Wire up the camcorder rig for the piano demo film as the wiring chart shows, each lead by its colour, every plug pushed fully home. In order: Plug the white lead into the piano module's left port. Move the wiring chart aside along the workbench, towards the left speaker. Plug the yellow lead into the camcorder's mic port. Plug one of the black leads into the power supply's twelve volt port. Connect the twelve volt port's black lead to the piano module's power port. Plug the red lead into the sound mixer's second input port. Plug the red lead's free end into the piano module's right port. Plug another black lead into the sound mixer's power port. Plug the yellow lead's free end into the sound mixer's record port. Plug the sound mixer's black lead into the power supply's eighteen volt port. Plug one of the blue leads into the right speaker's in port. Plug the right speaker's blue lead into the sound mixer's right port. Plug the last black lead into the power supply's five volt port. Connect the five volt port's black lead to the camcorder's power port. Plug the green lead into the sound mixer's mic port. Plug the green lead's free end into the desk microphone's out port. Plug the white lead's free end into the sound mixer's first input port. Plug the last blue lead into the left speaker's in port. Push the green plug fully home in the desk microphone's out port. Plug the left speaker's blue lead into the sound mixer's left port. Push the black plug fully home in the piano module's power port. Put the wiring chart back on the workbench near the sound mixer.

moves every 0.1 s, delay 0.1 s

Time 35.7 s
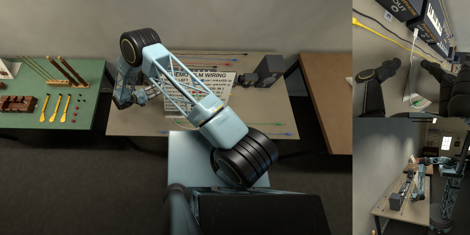C569 R456758389559564549565426518045t500464675i530620661m500532678r470625657e467611357 E500569

R485482463482495493500i500505496
R489478474481495496500
R493473484481496498500i500504496
R498468496481496499500
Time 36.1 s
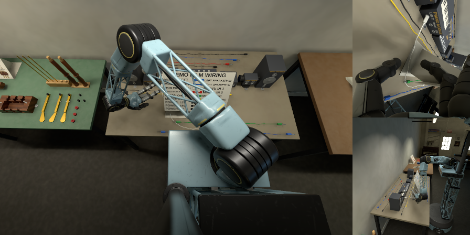C569 R450749375561570537556428542045t500464675i530624658m500532678r470624657e467605356 E500569

R503464507481495500500
R509461518481495502500
R513459525482496503500
R516458530482496504500
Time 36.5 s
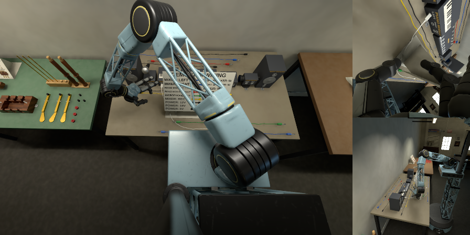C569 R451734378558578522552444564045t500464675i530625657m500532678r470624657e481592364 E500569

R519458533483495505500
R523459534484495506500
R526459534484495506500
R528460532484495507500
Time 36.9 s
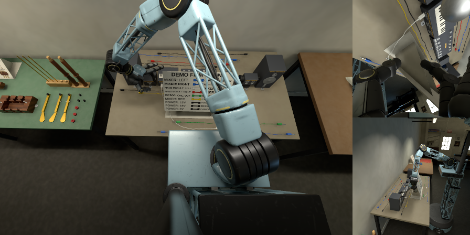C569 R461714393549587504549468581045t500464675i530625657m500532678r470624657e511576373 E500569

R531462530485495507500
R535463527485495508500
R538464524485495509500
R542466520485495510500
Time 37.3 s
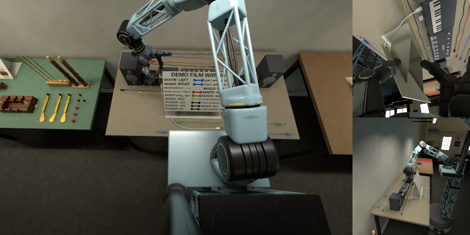C569 R475697404538592488544493590045t500464675i530625657m500533678r470624657e537569376 E500569

R545468515485495510500
R547470509485495510500
R549473504485495511500e559495493
R550477499485495512500e559498491
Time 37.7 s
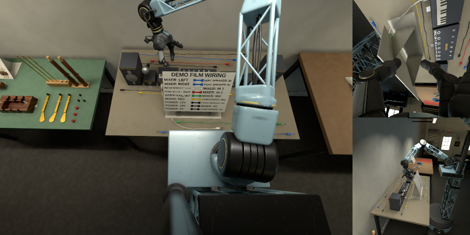C569 R494684408525592471534519592045t500464675i530625657m500533678r470624657e563566374 E500569

R550481495485495512500e558503490
R549485491485495512500
R547488488486495513500
R544493486487495513500
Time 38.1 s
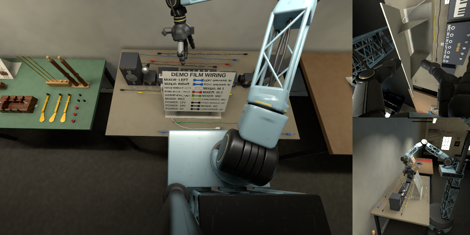C569 R513677405513589456523540589045t500464675i530625657m500533678r470624657e582566370 E500569

R541497484487495512500
R533502485488495511500
R524504487491496509500
R515506489493497506500
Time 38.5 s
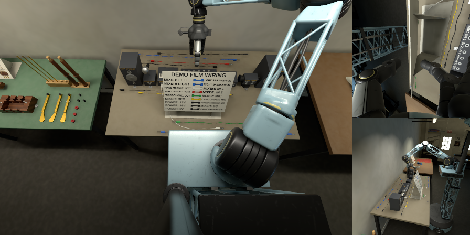C569 R529676398500581442505558581045t500464675i530625657m500533678r470624657e605575364 E500569

R508505493496498503500
R503503497498499501500
hold
hold
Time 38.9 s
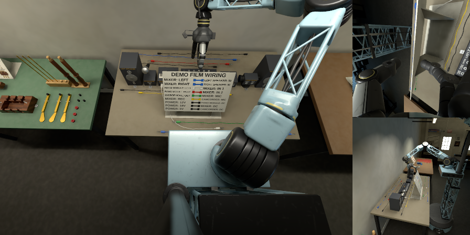C569 R532678396498579439502561579045t500464675i530625657m500533678r470624657e608577364 E500569

hold
R500505498t500503500m500497500e499499500
R500511494t500504500m500496500e500502501
R500517490t500504500m500496500e503506501
R500521489t500504500m500496500e503508502
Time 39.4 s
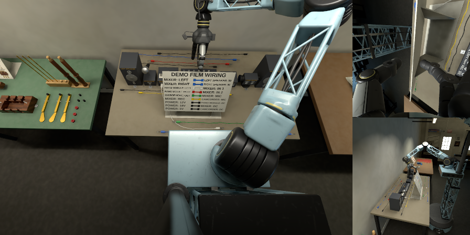C569 R532681394499579438502562579039t500467675i530625657m500530678r470624657e609578365 E500569

R500523488t500504500m500496500
R500523488t500499500m500499500
R500519489t500505499i500497503m500491498r500499501
R500513493t500500501i500500501m500499500r500500499
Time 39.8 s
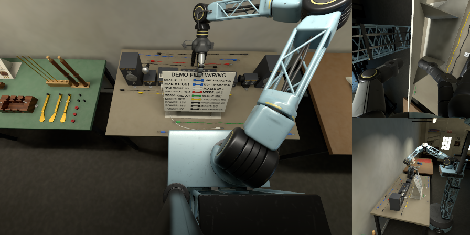C569 R531691389499579438502562579033t500470675i530625657m500526678r470624657e610583366 E500569

R500506496t500501500m500498500
R500502498t500507498i500497503m500490497r500498501
Rt500501500i500500499m500502501r500505496
Rm500502502r500505495
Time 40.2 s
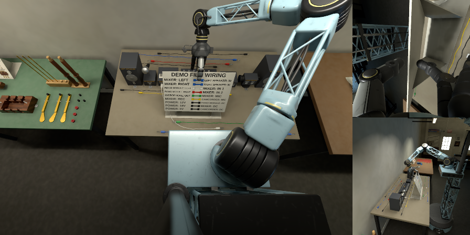C569 R531693388499579439502561579025t500472675i530623658m500521677r470619662e610583366 E500569

Rt500501501i500503497m500501502
Rt500503501m500496501
Rm500495500
Rt500504501m500494500
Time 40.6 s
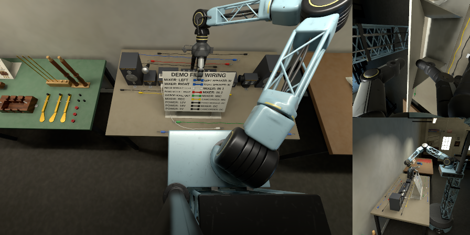C569 R531693388499579439502561579021t500475676i530625656m500519678r470619662e610583366 E500569

Rt500505500m500494500
Rt500506500m500494500
Rt500506500m500494500
Rt500505500m500494500
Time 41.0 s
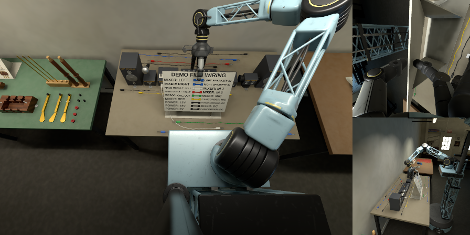C569 R531693388499579439502561579009t500480676i530625656m500513679r470619662e610583366 E500569

Rt500506500m500499499
Rt500506500
Rt500506500m500501499
Rt500503499m500498499
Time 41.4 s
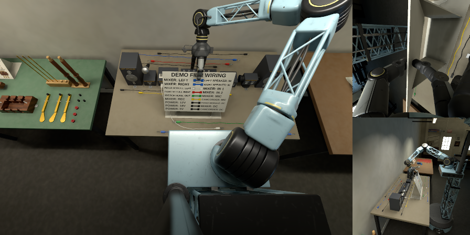C569 R531693388499579439502561579003t500486676i530625656m500512679r470619662e610583366 E500569

Rt500510495i500496503m500481492r500504497
Rt500520489i500493506m500465481r500501500
R500499500t500527483i500493506m500455470r500496503
R501496500t500527484i500492506m500457471r500491507
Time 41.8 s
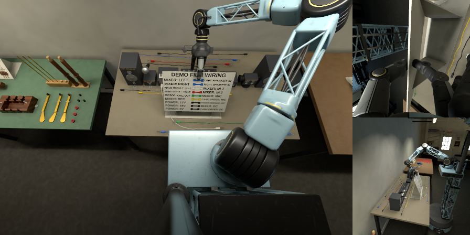C569 R531693388499579439502561579000t500489675i530622659m500510678r470621660e610583365 E500569

R504493500t500527484i500492506r500492506
R508490500i500492505r500496503
R513488500i500492505r500498501
R518487500i500492505
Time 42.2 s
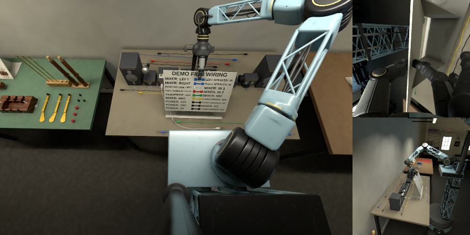C569 R534690388498579439502561579000t500490675i530611667m500510677r470609670e613581363 E500569

R522487500499500500500i500492505
R525490499i500492505r500496502
R526492499i500492504r500495503e512493488
R526492499i500492504r500494503e511492488
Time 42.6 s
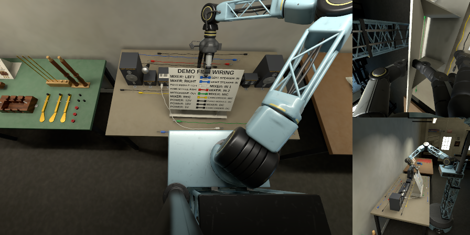C569 R544686387498579439502561579000t500490675i530601673m500510677r470606671e619577357 E500569

R526491499r500495503e512492487
R523489497e511492487
R520486496r500496502e510490487
R515484495r500498501e507489488
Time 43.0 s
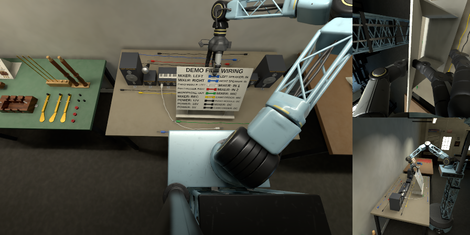C569 R554682386498579439502561579000t500490675i530595676m500510677r470600674e624573351 E500569

R511484496499500500500e505490490
R507488497m500457471r500499500e503492493
R504491498
R502495498
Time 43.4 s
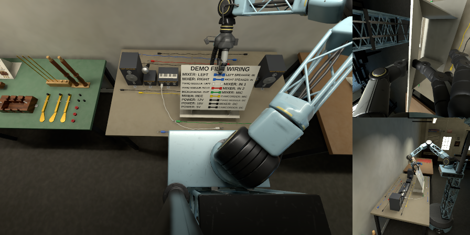C569 R559677385498579439502561579000t500490675i530595676m500510677r470598675e625570348 E500569

Rr500497501
hold
hold
R496499499
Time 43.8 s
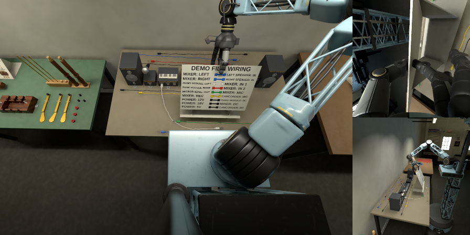C569 R559676384498579439502561579000t500490675i530595676m500510677r470595676e626569347 E500569

R491499497499500500500
R485499495
R479499493
R473498491
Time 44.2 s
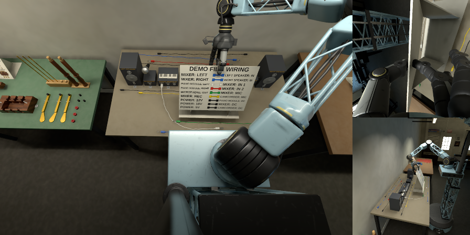C569 R554676383498579438502562579000t500490675i530595676m500510677r470595676e623569349 E500569

R467498490
R462498488
R458498486
R456497485e479497513
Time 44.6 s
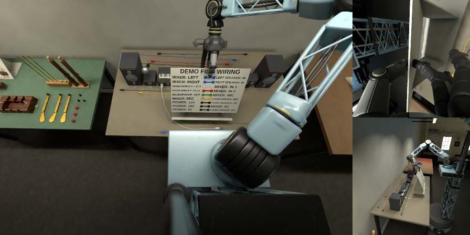C569 R539676378499579438502562579000t500490675i530595676m500510677r470595676e617569354 E500569

R456498486e477497514
R456498487
R456498487
R457498488
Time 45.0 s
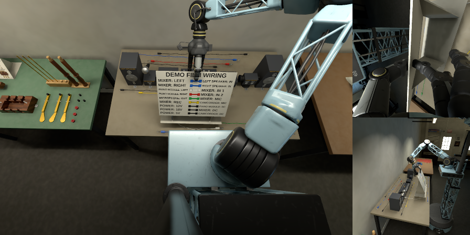C569 R520675372499579438502562579000t500490675i530595676m500510677r470595676e607568361 E500569

R456499489
R455499490e471502516
R455500492
R455500492
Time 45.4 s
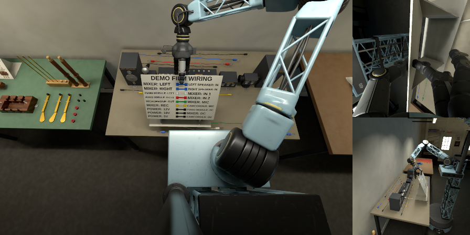C569 R501675367499579438502562579000t500490675i530594676m500510677r470595676e594570368 E500569

R455500492
R455499492e467505513
R455499492e465504512
R455500492e467507512
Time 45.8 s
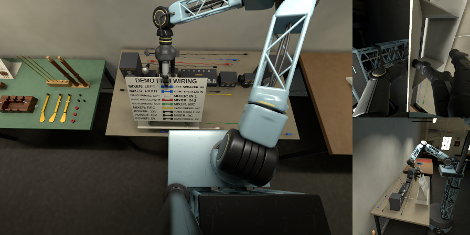C569 R481675364499579438502562579000t500490675i530594676m500510677r470595676e579572374 E500569

R455500492e473523516
R456500493e473524515
R456500493e468517512
R455500491
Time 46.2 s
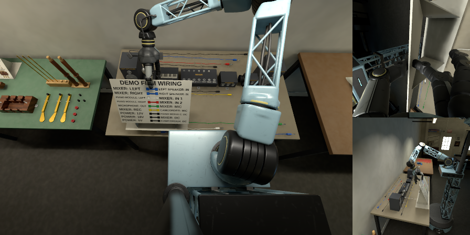C569 R462675361499579438502562579000t500490675i530594676m500510677r470595676e565580380 E500569

R454500491
R456500493
R457501493e465516506
R459503493e468524507
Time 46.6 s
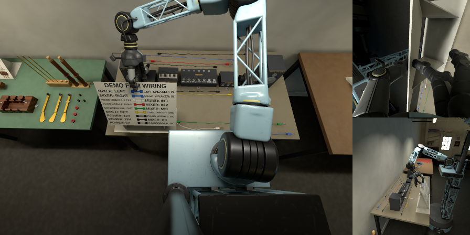C569 R445676358499579438502562578000t500490675i530594676m500510677r470595676e553583382 E500569

R461505494e468522505
R464507495e467516502
R465508495
R467511496
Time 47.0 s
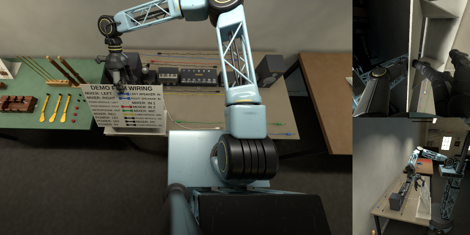C569 R425678355499578438502562578000t500490675i530594676m500510677r470595676e535593384 E500569

R471512497
R475513498
R479512498
R484513498
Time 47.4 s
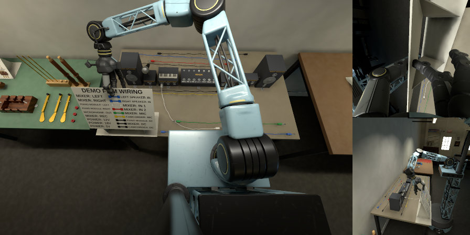C569 R413684354498578438502562578000t500490675i530594676m500510677r470595676e523599383 E500569

R489512499
R494511499
R497509500500500500500
R499508500
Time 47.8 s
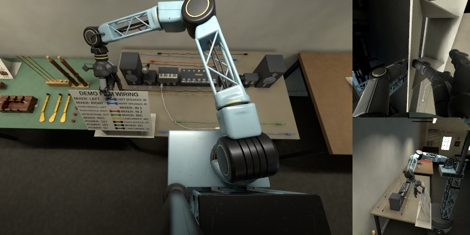C569 R408690353498578438502562578000t500490675i530594676m500510677r470595676e519603383 E500569

R500506500
R501504500
R501502500
R501501500
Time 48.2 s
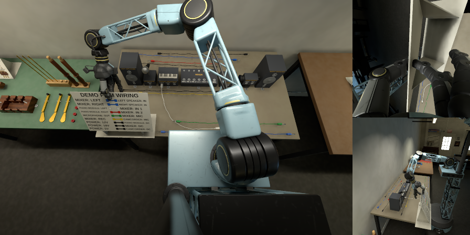C569 R408692353499579438502562579000t500490675i530594676m500510677r470595676e519604383 E500569

hold
hold
hold
hold
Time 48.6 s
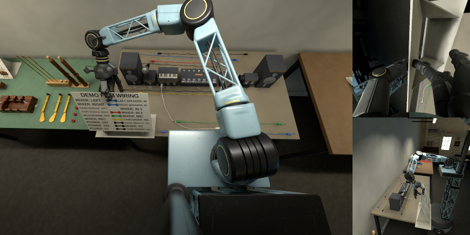C569 R408693353498579438502562579000t500490675i530594676m500510677r470595676e519604383 E500569

R500500500500500500500t500520490m500465480
Rt500507497m500487495
Rt500499500m500500501
Rm500501500
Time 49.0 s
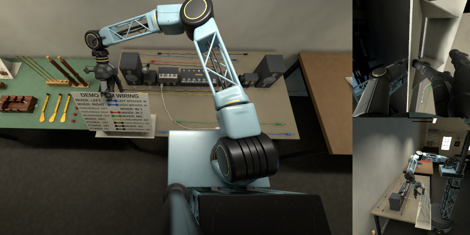C569 R408693354498579439502561579000t500489675i530594676m500510678r470595676e519604383 E500569

Rt500500499
Rm500501499
Rt500498499m500503499
Rt500494500i500510495m500507500r500510495
Rt500488500i500519490m500510500r500517491
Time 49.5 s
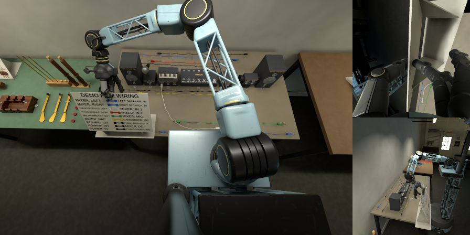C569 R408693354498579438502562579004t500485675i530595676m500513677r470595676e519604383 E500569

Rt500484500i500520488m500511501r500517490
Rt500483499i500515490m500510500r500516489
Rt500486499i500511491r500513490
Rt500497500i500508493r500510492
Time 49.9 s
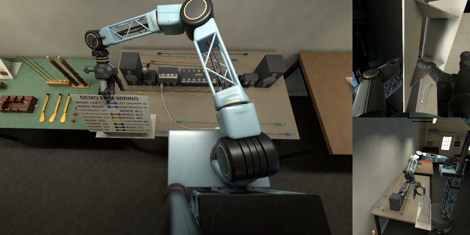C569 R408693354498579438502562579034t500468675i530618663m500526678r470616664e519604383 E500569

Rt500503501i500505496r500506495
Rt500505501i500503497
Ri500505496
R500498500
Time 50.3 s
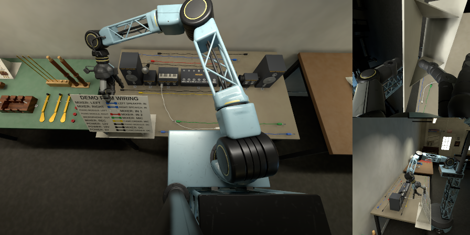C569 R408693354498579438502562579036t500468676i530622659m500528678r470624657e519604383 E500569

R500493502
R501486505e501491499
R501477508e502485498
R501470510
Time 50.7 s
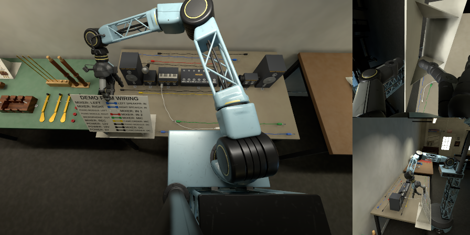C569 R408689355498579438502562579035t500469676i530624657m500528678r470624657e519601383 E500569

R500468510
R500469510
R500474508
R501482506
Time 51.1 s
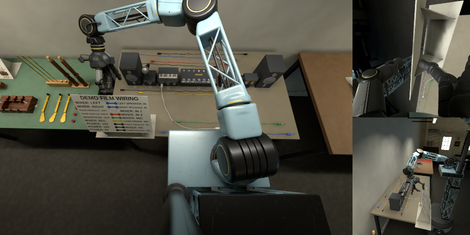C569 R408677359498579439502561579035t500470676i530624657m500528678r470624657e520596382 E500569

R500491503
R500497501
hold
hold
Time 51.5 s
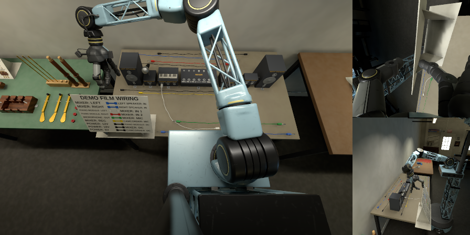C569 R408672361498579439502561579035t500470676i530624657m500528678r470624657e521594382 E500569

R504499500
R510498502
R520497504
R529496506e526491503
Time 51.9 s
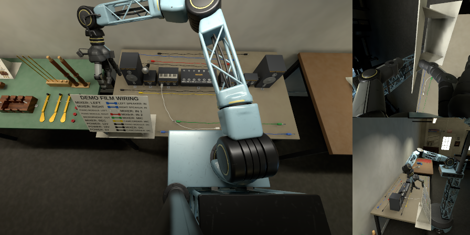C569 R411672361499579439502561579035t500470676i530624657m500528678r470624657e522594382 E500569

R534497507e530491503
R533499507e529494503
R526500506e522496502
R517500504
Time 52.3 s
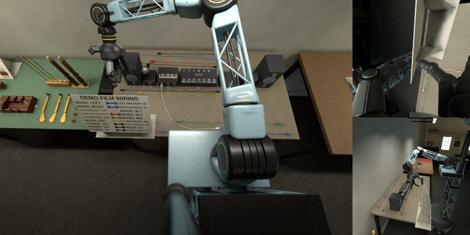C569 R425671364498579439502561579035t500470676i530624657m500528678r470624657e535590383 E500569

R508500501
hold
hold
hold
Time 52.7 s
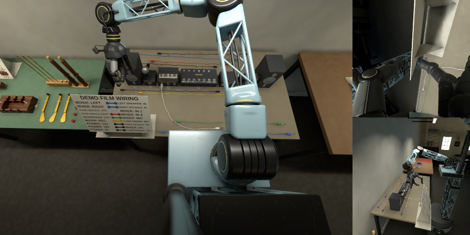C569 R428671365498579439502562579035t500470676i530624657m500528678r470624657e539589384 E500569

hold
Rt500491503m500509503
Rt500471507m500529506
Rt500451503m500547503
Rt500448497m500547498
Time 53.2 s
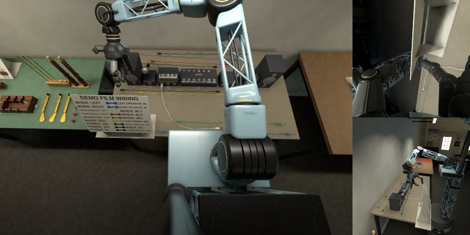C569 R428671365499579438502562579071t500453681i530624657m500547683r470624657e539590384 E500569

Rt500464494m500534494
hold
Rt500492497
Rm500503499
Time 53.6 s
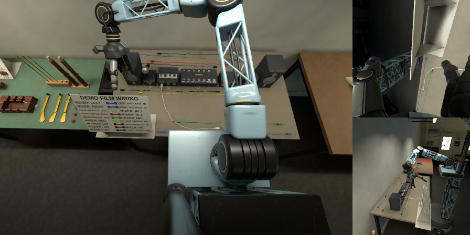C569 R428671365499579438502562579152t500411678i530624657m500588679r470624657e539590384 E500569

R501499500t500499499m500499500
R504500500t500504499m500495500
R509501501t500507499m500491500
R518505501t500509499m500490499
